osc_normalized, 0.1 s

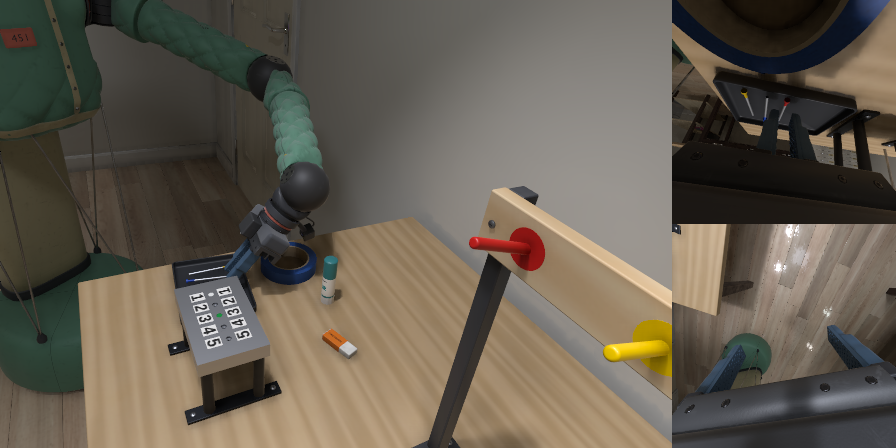R 627 -573 320, 0 0 -100, 0 -100 0, 110. L 866 -147 39, -40 -47 -79, 77 -64 0, 15. Camera 1335 -668 583, -39 76 -53, 86 50 9

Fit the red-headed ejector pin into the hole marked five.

[0.000, 0.000, 0.000, 0.000, 0.000, 0.000, -1.00, -0.007, -0.011, -0.035, 0.000, 0.000, 0.000, 0.72]
